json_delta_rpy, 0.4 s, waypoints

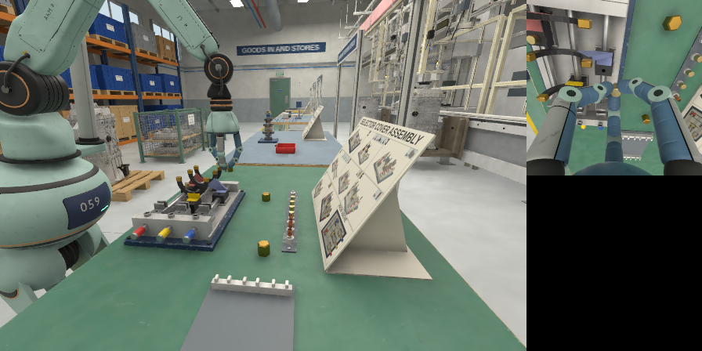R 438 107 945, 0 0 -100, 92 -40 0, 7, tips 0 -10 145, 12 7 145, -10 5 146. Base. Camera 646 -556 1120, -14 95 -29, 99 14 -2

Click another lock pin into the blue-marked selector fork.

{"arm": {"position": {"x": -21.0, "y": -11.9, "z": -46.7}, "rotation": {"roll": -0.1, "pitch": 0.8, "yaw": 4.2}, "grip": 0.00, "thumb": {"thumb_x": 0.0, "thumb_y": 13.9, "thumb_z": -7.9}, "index": {"index_x": -19.9, "index_y": -11.0, "index_z": -13.0}, "middle": {"middle_x": 20.0, "middle_y": -10.9, "middle_z": -13.0}}, "base": {"forward": 0.0, "left": 0.1, "turn_left": 0.0}}
